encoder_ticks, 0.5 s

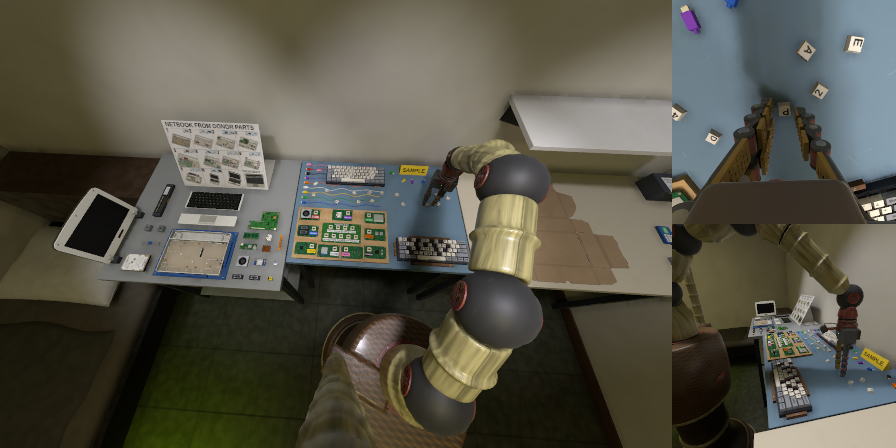R joints -7 41 30 63 0 45 2, 727 93 41, 0 0 -100, 8 -100 0, 26. Torso joints 249. Base. Camera 36 222 919, 40 21 -90, 46 -89 0
1964,2517,2385,2770,2052,2564,2075,26,249,0,0,2048

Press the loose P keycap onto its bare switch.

1964,2529,2390,2766,2054,2547,2073,11,249,0,0,2048
